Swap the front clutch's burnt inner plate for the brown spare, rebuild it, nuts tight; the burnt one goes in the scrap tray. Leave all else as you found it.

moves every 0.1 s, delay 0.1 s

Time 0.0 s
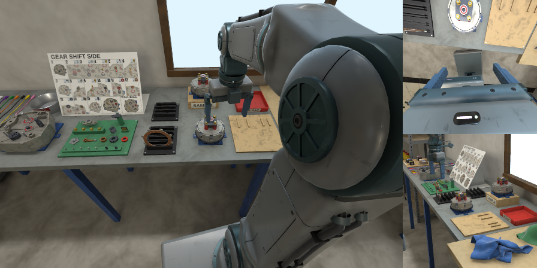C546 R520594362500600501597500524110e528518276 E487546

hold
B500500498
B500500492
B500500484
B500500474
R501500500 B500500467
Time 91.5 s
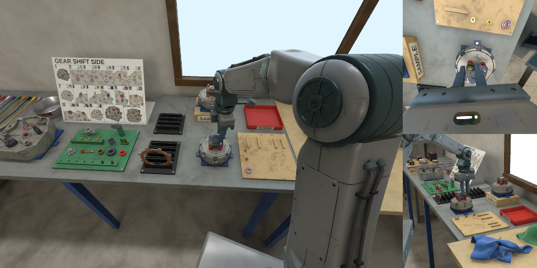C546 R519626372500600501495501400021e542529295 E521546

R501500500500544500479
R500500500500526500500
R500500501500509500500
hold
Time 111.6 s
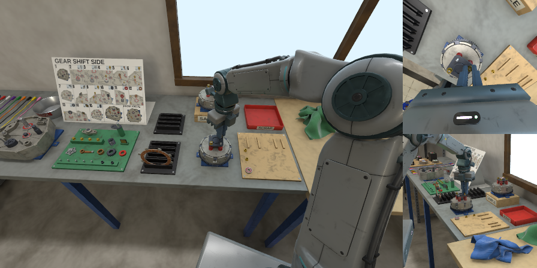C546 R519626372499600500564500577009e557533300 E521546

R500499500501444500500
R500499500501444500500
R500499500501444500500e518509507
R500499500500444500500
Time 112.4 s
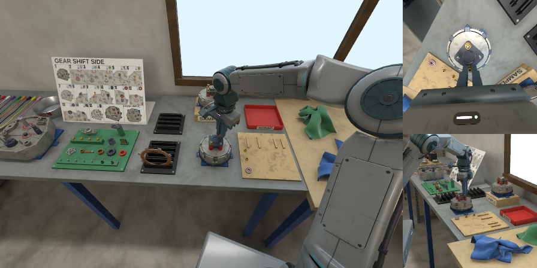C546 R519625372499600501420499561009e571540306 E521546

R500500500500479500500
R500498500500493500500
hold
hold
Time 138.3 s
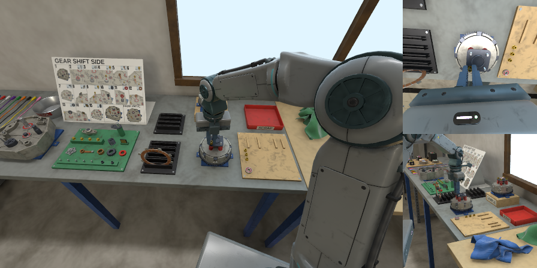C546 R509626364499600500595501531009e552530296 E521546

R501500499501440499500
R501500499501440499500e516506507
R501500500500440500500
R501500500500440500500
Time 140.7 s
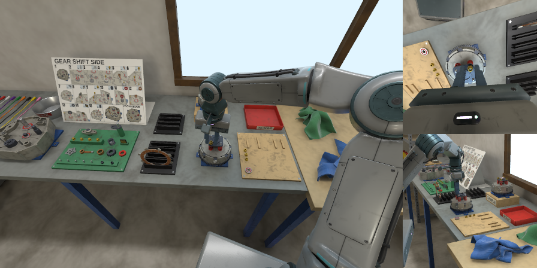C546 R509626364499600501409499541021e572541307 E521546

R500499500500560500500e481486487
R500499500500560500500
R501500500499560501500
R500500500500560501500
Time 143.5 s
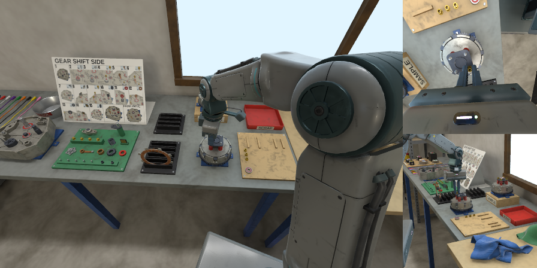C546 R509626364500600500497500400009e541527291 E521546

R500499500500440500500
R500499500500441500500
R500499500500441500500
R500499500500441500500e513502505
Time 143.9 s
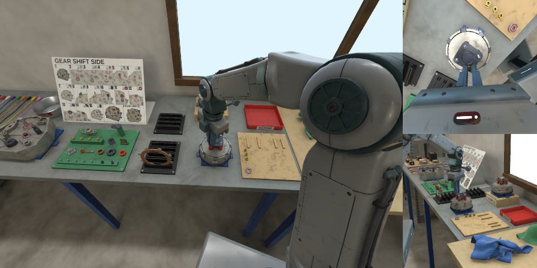C546 R509626364500600501576500435009e545528293 E521546

R501499500500441500500
R501499500500441500500
R501499500500441500500
R501499500500441500500
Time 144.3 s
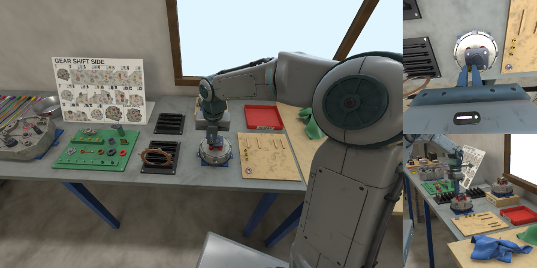C546 R509626364500600500599500516009e550529295 E521546

R501499500501441500500
R501499500501441500500e516505506
R501499500500441500500
R501499500500441500500
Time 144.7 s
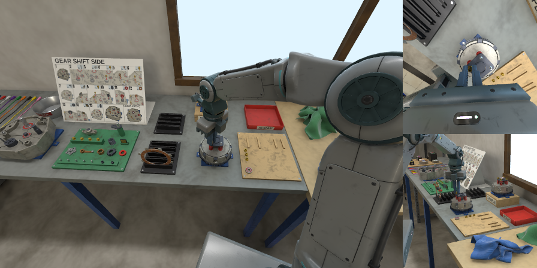C546 R509626364499600501550500586009e557531298 E521546

R501499500501441500500
R501499500501441499500e519509510
R501499500501441499500
R501499500500441500500
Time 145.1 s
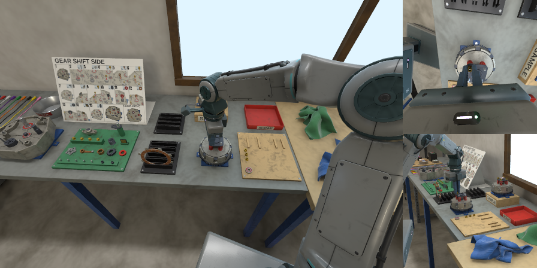C546 R509626364500600501466499594009e564535302 E521546

R501499500500446500500
R501499500500454500500
R501499500501468500500
R501499500500485500500
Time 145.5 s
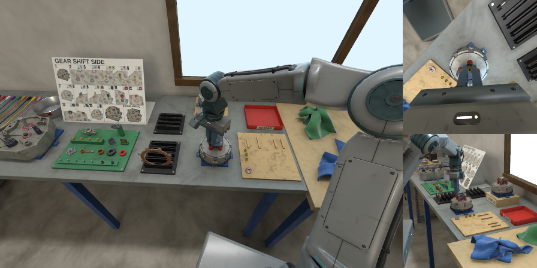C546 R509625364499600501415499552009e571539306 E521546

R501498500
hold
hold
hold
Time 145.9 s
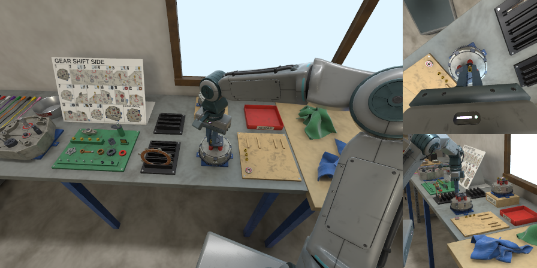C546 R509625364499600501413499549009e571540306 E521546

hold
R500497500
R500493499500501500500
R503492498500505500500
R509495498500512500500
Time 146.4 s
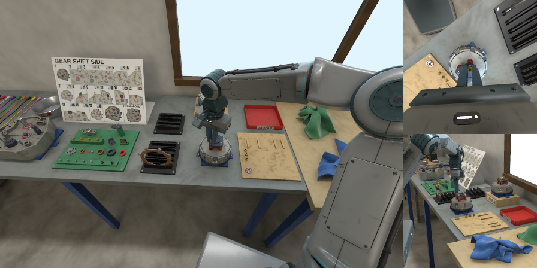C546 R509623363499600501414499550009e571538304 E521546

R521497496500525499500
R530499493500537499500
R536499491500546500500e500483470
R539500491500550500500
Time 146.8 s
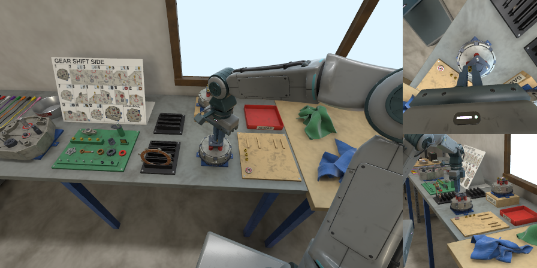C546 R519622361500600501442499582009e571532294 E521546

R540501491500551500500
R538502491499551500500
R535505492499551500500
R531510494500551500500
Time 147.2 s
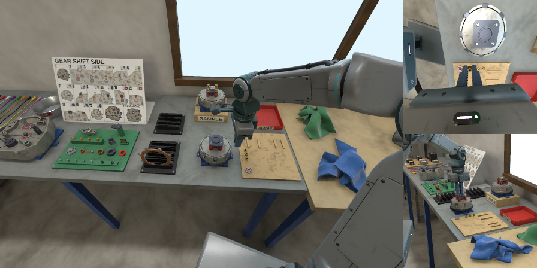C546 R536622358500600501515499599009e567526283 E521546

R524517494500551499500
R517523495499551499500
R510530498500551500500
R505535499500550500500
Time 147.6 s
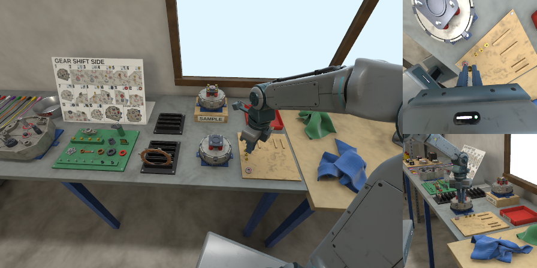C546 R545631355500600500580500561009e564526284 E521546

R502536499500547500500e501508521
R500534500500542500500e500509520
R500527500500527500500e499508516
R499518500500511500500e500506511
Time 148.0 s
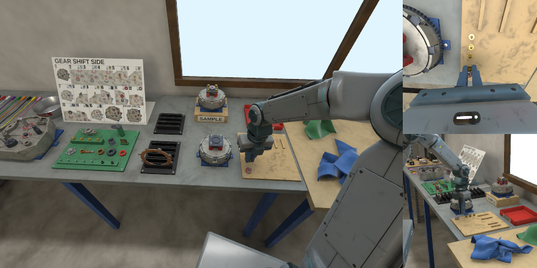C546 R546646355500600499600500500009e564530292 E521546

R500508500e501502506
Re500500502
R500501500500500500500
hold
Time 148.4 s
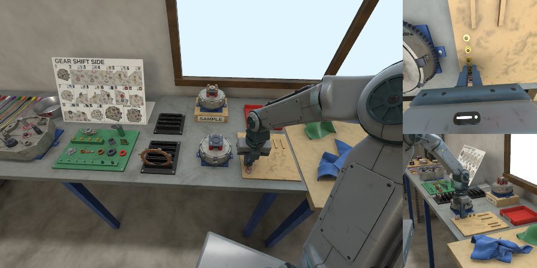C546 R546649355500600500600500495009e564530294 E521546

R500501500500500500512
hold
hold
hold
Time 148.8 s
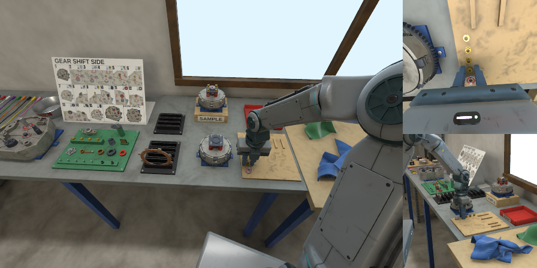C546 R546649355500600500600500495021e564530294 E521546

R500498499
R500489500
R500477500
R500463500
R498453501500500500540
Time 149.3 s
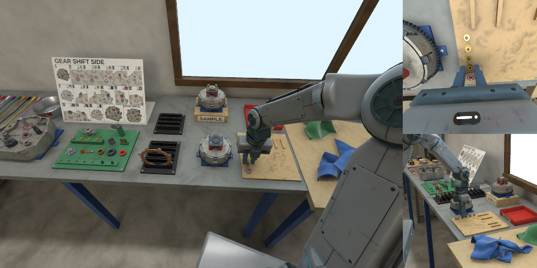C546 R546643355500600500600500495021e562527288 E521546

R488453505500500500540
R476460510500500500525
R464475515
R455488518
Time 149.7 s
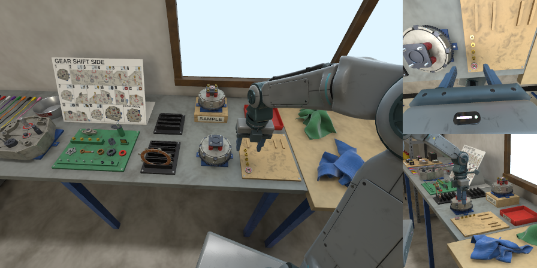C546 R539624358500600500600500495067e558525283 E521546

R451496520
R452499519501500500500e494512528
R462500515
R475501510
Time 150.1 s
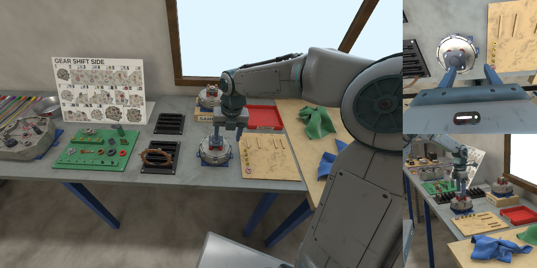C546 R519622366500600500600500495067e555529294 E521546

R487500505
hold
hold
hold
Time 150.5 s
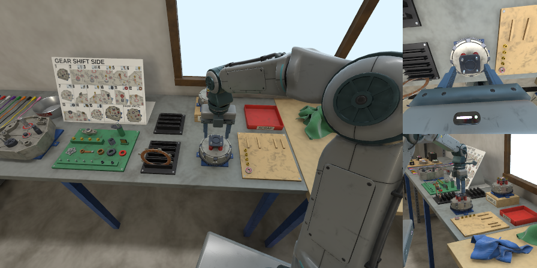C546 R514622368500600501600500495067e553530297 E521546

R500508500
R500515500
R501518500
R501515499
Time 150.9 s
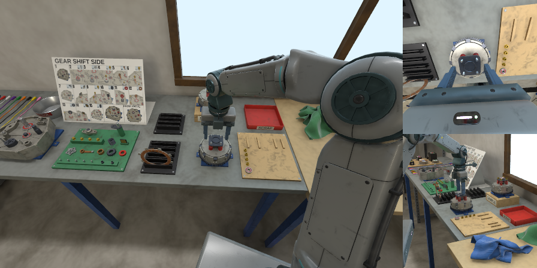C546 R514626368500600500600500495067e554531298 E521546

R500509499499500500500
hold
hold
hold
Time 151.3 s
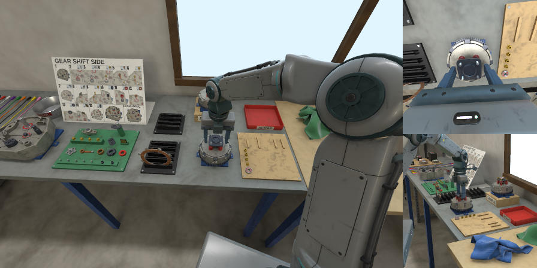C546 R514630368500600500600500495067e554532300 E521546

R500500500500500500460
R500500500500500500460
R500500500500500500460
R500500500501500500490
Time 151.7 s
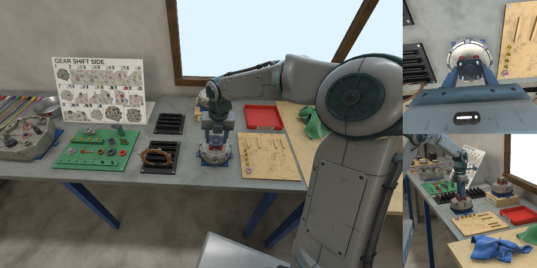C546 R514630368500600500600500495055e554532300 E521546

R500500500500500500490
R500500500500500500490
hold
hold
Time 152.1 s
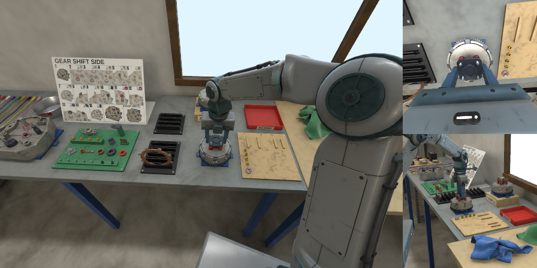C546 R514630368500600500600500495055e554532300 E521546

hold
hold
R500491500
R501483500
R506484500
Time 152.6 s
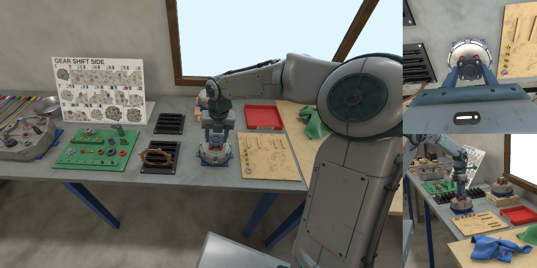C546 R514626368500600500600500495055e554531298 E521546

R513491502
R528496506
R541498509
R550500510
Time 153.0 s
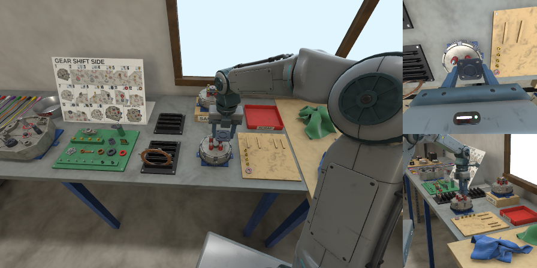C546 R525624370500600500600500495055e557530296 E521546

R553500511
R554500511
R554500511
R554500511e522506502
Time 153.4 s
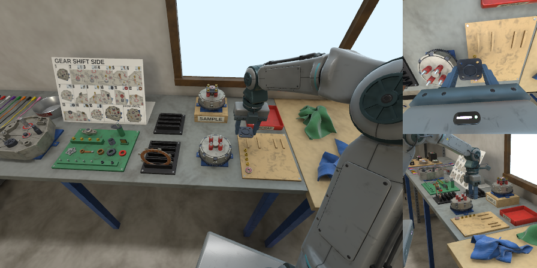C546 R548624375500600500600500495055e565531295 E521546

R554500511
R554500511
R552501511
R550508510
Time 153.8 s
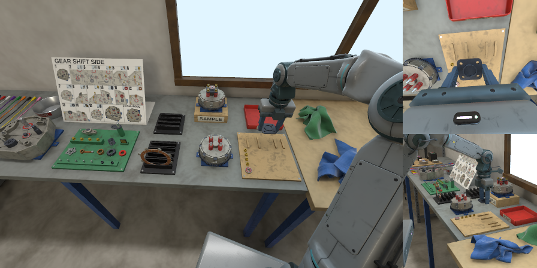C546 R571624380500600500600500495055e574535297 E521546

R545517509
R530530506
R514541503
R504542501
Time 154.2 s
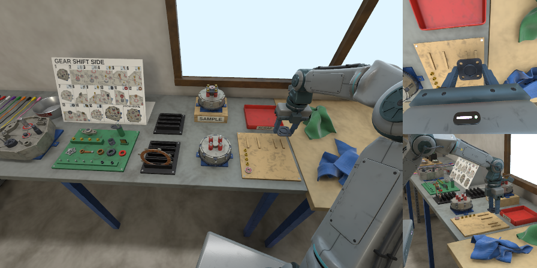C546 R585636382500600500600500495055e581541302 E521546

R500535500e509513511
R500526499
R500519499
R499510500
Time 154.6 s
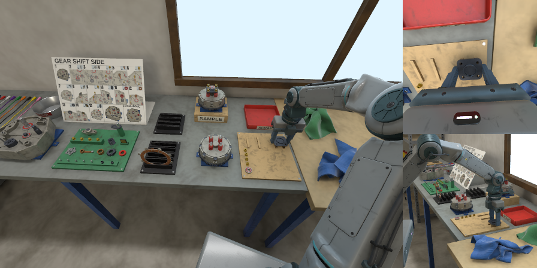C546 R585649382500600500600500495055e584546306 E521546

hold
hold
R500502500500500500512
hold
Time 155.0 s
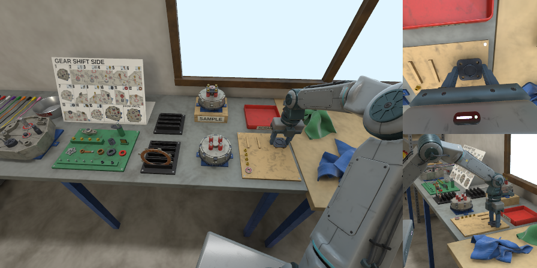C546 R585649382500600500600500495060e584546307 E521546

hold
hold
R500494500
R500484500
R500470500
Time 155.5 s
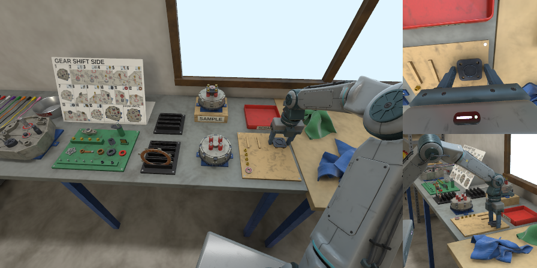C546 R585648382500600500600500495067e584545305 E521546

R500457500
R494452499500500500460
R484455495500500500460
R470466491500500500473
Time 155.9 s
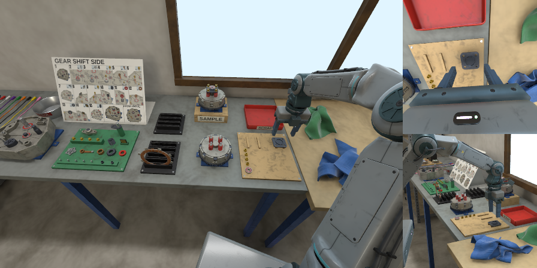C546 R583630382500600500600500495038e579538299 E521546

R457480487
R450491486
R448497485
R448500485
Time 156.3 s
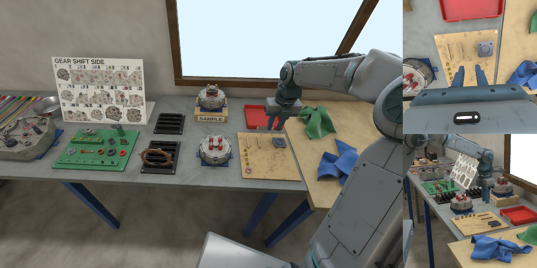C546 R565622377501600501600500495026e569531294 E521546

R448500485e484493494
R448500485
R448500484
R448500484
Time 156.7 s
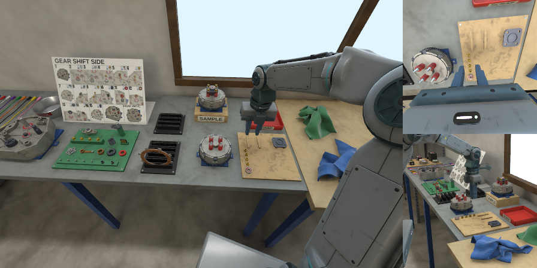C546 R542622370500600500600500495026e561528291 E521546

R449500485499500501500
R456500488
R467500491
R480500494
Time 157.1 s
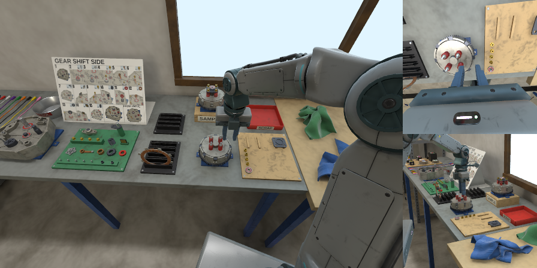C546 R522622364500600500600500495026e555528291 E521546

R492500497
hold
hold
R500505501
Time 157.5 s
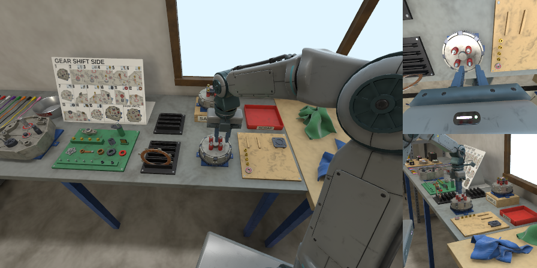C546 R518622363500600500600500495026e554528291 E521546

R499511501
R500515500
R500516500
R500515500501500500500
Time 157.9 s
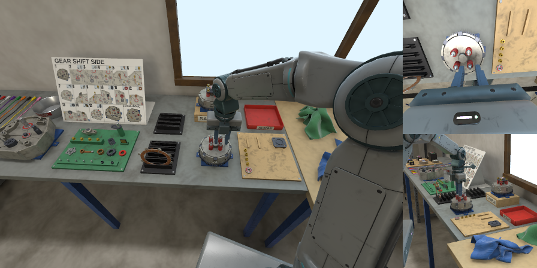C546 R518627363499600500600500495026e555529294 E521546

R500513500
hold
R500502500
hold
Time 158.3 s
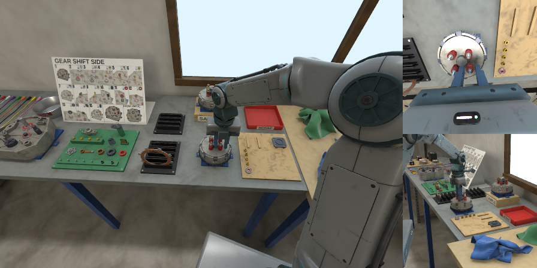C546 R518631363500600500600500495026e555530295 E521546

R500500500500500500474
hold
hold
hold
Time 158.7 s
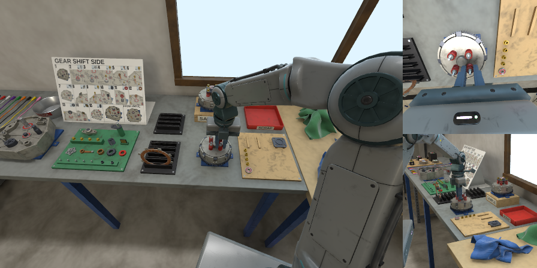C546 R518631363500600500600500495016e555530295 E521546

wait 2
R500490500
R501479500
R501472499
R501472499
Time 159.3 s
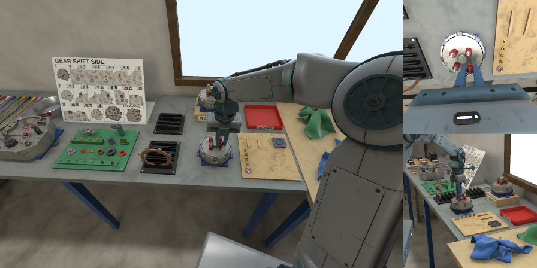C546 R518624363500600501600500495016e554528292 E521546

R505480498
R513490495
R528497489
R541499483
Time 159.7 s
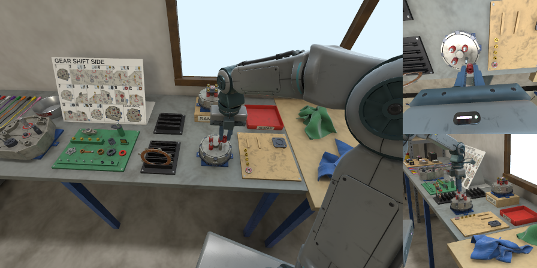C546 R524618361500600500600500495016e555525285 E521546

R549500479
R552501479
R552505479
R549511480499500499500
